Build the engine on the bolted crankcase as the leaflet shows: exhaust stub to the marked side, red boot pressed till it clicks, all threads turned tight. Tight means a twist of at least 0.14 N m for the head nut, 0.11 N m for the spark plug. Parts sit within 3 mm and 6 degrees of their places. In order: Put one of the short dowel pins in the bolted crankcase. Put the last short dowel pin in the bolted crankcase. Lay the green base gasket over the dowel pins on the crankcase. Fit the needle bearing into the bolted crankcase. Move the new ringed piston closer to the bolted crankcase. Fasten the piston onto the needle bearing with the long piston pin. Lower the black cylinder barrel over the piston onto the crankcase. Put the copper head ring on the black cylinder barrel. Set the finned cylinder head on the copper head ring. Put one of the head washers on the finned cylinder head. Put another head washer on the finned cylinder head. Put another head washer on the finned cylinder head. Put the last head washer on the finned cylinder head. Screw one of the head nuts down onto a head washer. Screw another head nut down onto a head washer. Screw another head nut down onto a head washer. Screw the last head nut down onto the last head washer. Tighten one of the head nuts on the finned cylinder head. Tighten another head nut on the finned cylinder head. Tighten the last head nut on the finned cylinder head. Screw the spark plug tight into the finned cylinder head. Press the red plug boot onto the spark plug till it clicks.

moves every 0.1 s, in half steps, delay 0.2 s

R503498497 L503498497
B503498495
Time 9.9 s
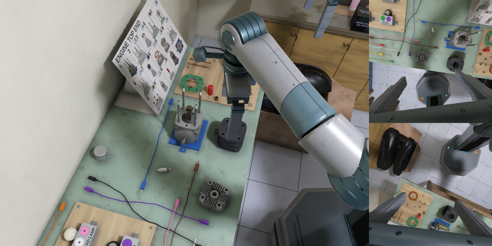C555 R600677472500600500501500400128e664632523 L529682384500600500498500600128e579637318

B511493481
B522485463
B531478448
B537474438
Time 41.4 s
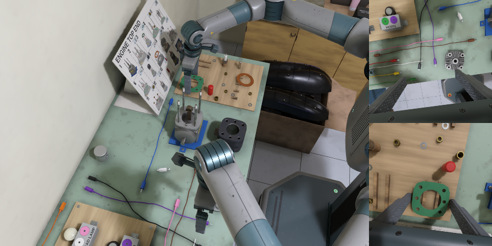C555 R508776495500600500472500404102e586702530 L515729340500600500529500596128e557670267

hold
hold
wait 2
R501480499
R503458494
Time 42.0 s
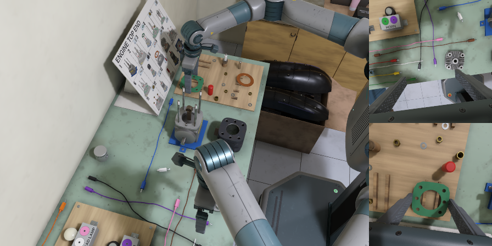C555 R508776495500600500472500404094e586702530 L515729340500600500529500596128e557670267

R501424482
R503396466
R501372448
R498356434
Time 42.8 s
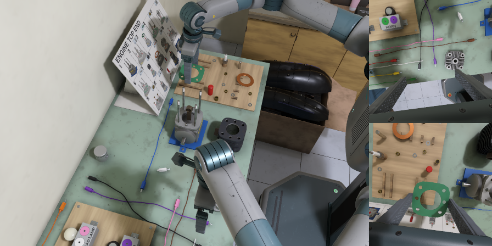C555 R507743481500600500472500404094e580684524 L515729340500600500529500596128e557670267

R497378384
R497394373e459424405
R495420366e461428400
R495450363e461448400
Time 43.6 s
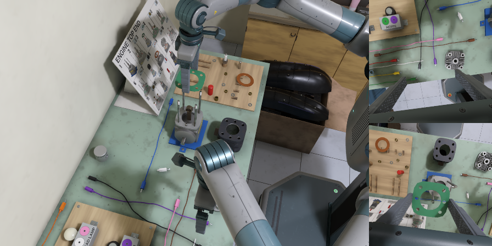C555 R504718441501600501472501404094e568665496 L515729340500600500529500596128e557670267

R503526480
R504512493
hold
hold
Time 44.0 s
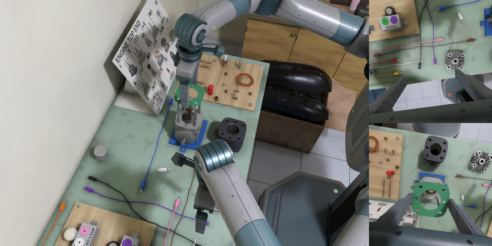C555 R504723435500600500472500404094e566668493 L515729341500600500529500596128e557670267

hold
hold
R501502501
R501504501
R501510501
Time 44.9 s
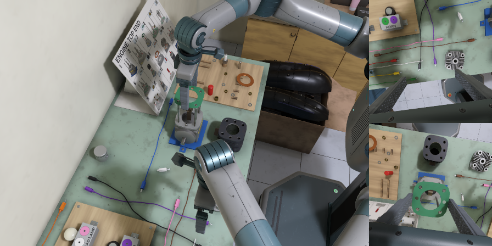C555 R504726435500600500472500404094e566669493 L515729340500600500529500596128e557670267

R501574501
R503580503
R504580501
R503578503
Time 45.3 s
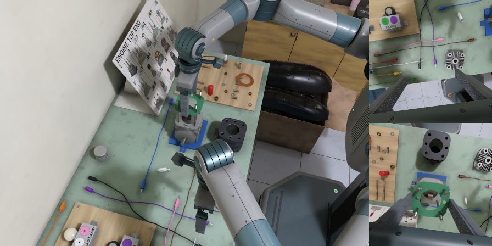C555 R504737435500600500472500404094e565676495 L515729340500600500529500596128e557670267

R504574501
R501560501
R503542500
R503528500
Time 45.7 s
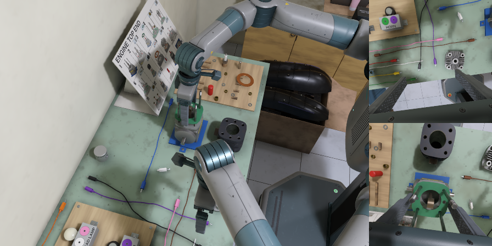C555 R504750435501600500472500404094e564683496 L515729340500600500529500596128e557670267

R503522500
R503516500
hold
hold
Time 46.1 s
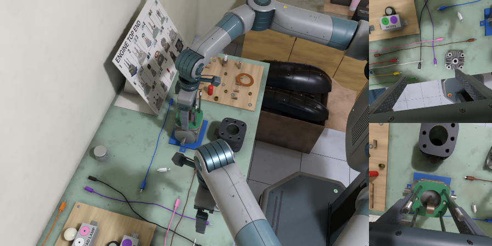C555 R504754435500600500472500404094e564686496 L515729340500600500529500596128e557670267

R501498501500500500500
hold
hold
hold
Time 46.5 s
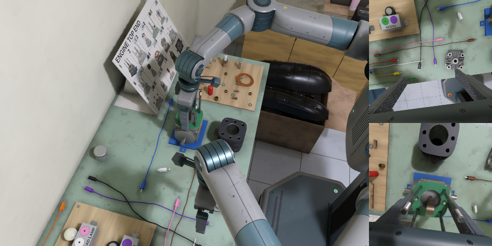C555 R504754435501600501472501404094e564686495 L515730340500600500529500596128e557670267

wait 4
R503498500500500500510
R503498500500500500508
hold
hold
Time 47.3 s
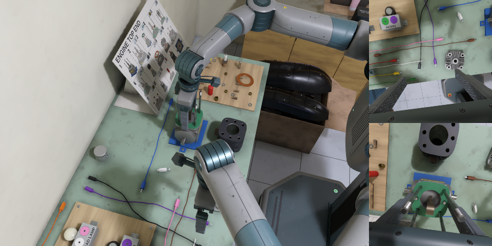C555 R504754435501600501472501404102e564686495 L515729340500600500529500596128e557670267

R503498503
R503486503499500501500
R503470503
R503434500
R503396500
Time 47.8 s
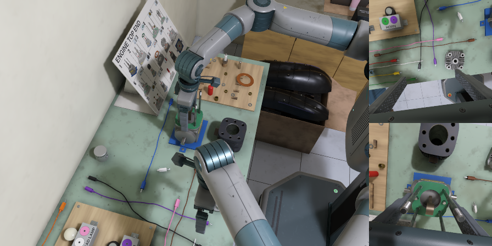C555 R504754435500600501472501404102e564685495 L515729340500600500529500596128e557670267

R503362503
R507346504499502499500
R516354518499508499500
R527374535500518500484
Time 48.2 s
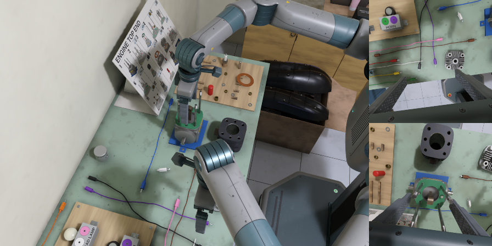C555 R504737435500600500472500404102e565674494 L515729340500600500529500596128e557670267

R544410561500528500500
R561444580500534500482
R574488601500542500500
R584530611500548500476
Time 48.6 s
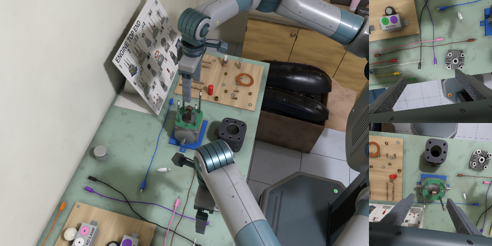C555 R508718441500600500462500408072e570665501 L515729340500600500529500596128e557670267

R584570611500552500500e568536621
R578602603499554499483e567550611
R568624590499554499500
R557638576500554497500
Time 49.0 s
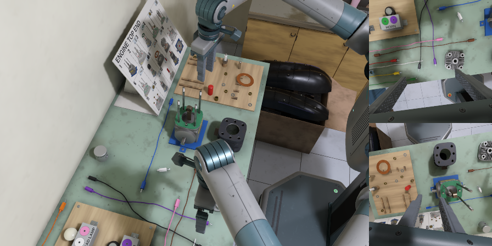C555 R521723459499600500439500421031e582669522 L515729341500600500529500596128e557670267

R547650561500552497500
R537656548501552499500
R527650535500548500500
R518638521500540500500
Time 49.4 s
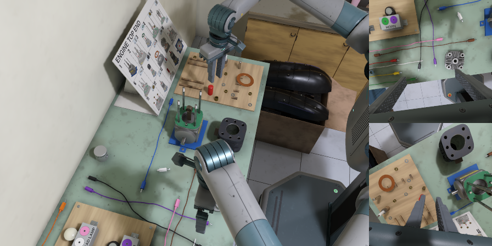C555 R530746471500600500418500443028e589682533 L515729340500600500529500596128e557670266

R511610511499526501500
R507580504
R504548504e499522499
hold
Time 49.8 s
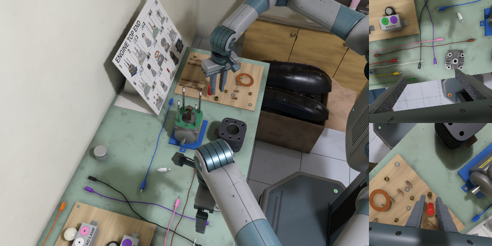C555 R533768474500600500407500462028e591693536 L515729340500600500529500596128e557670267

hold
R503498500500500500500
R503498500
hold
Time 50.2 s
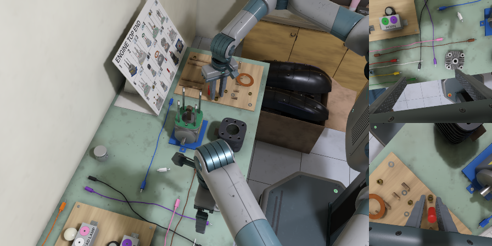C555 R533772475500600500407500463028e591694536 L515729340500600500529500596128e557670267

R503502500500500500495
R503510500
R504518499
R503516500
hold
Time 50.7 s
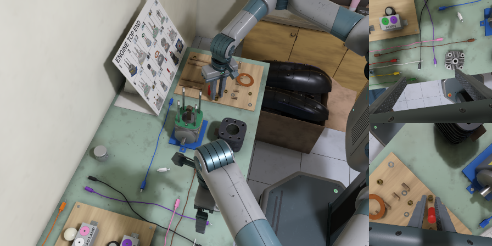C555 R533773475500600500407500463023e591694536 L515729340500600500529500596128e557670267

R501502501
R503500500500500500477
hold
hold
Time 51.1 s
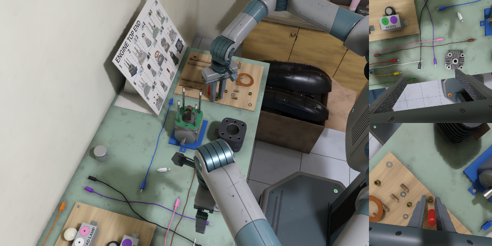C555 R533775475500600500407500463023e591695536 L515729340500600500529500596128e557670267

hold
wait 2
R500484500 L487504513
R499468499499502501500 L469510528501500501500
R493454496490512504500 L439522553501498507500
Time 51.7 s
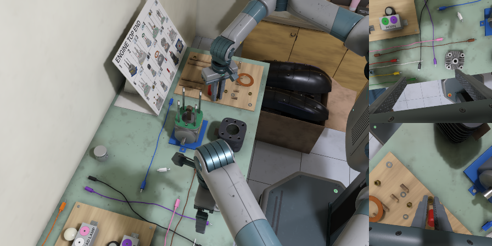C555 R533775474500600500407500463015e591695536 L515730341500600500529500596128e557670267

R487452493477526506500 L414532573500494514483
R482452487463542506500 L393540588500492523500e433494582
R476452485453552504500 L382542600502490530487e431498589
R472450480445560502500 L375544604503488534500e434504592
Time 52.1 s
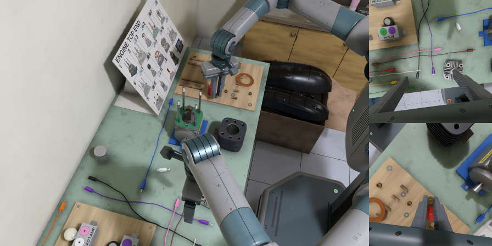C555 R531768473497600491403495475015e594694538 L503734351495600500526501596111e548670276

R469448475438566497500 L373546605504488535483e435512596
R467450473432568492500 L372546604504488535500e437518604
R464450470429566486500 L370546605506488534484e441524605
R466454469429564481500 L372546604507488535500e445530606
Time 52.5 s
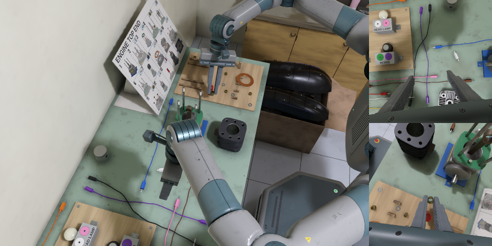C555 R526760469490591461401494513015e603698545 L482742368477597501519504598086e537671292

R466454466428560476500 L372548604507488535492
R464456465425556471500 L372548601507490535500
R464458462423550466500 L372548601507490535500
R464462459422546462500 L373550600507490535500
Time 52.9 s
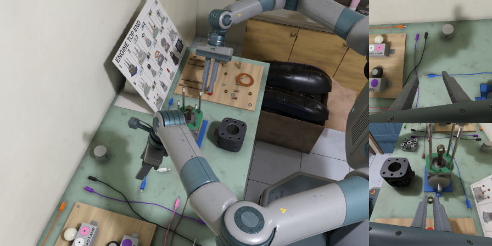C555 R520752464481571432412519544015e609706548 L460750385460592502512503599062e529676310

R466464458421540458500 L376552597507490532500
R467466453421534455500 L387550585506492528500
R467468451421528452500 L403544570506494523500
R469472446423520452500 L427534548
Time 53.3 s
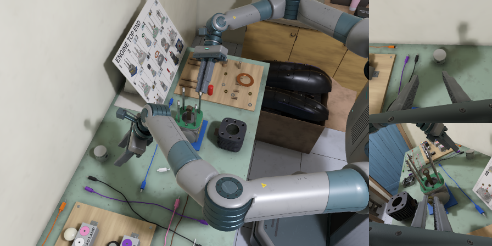C555 R514746457475541412433558546015e611719546 L440759401445583502506502600062e523685330

R471476444428516454500 L449526529
R476482442442510462500 L473514513
R478488442455506472500 L489506503
R484492448473502485500
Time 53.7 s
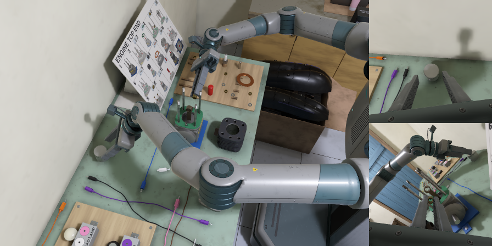C555 R509743449473509404457588521015e609733539 L429765408440580502504500600062e522691341

R488494455
R494496469
hold
hold
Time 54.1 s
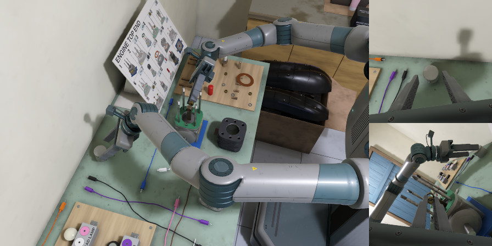C555 R506742441472500404463592510015e605739534 L429765408440580502504500600062e522692341

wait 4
R501498496 L503498497
hold
hold
L503498497
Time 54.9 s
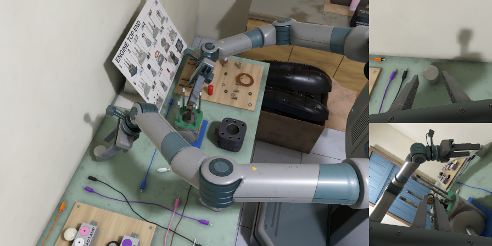C555 R506742440472500404463592511015e605739534 L429765408440580502504500600062e522692341

hold
hold
R501496496 L500498500501500501492
R500496492 L497502503
R499496487 L489512503
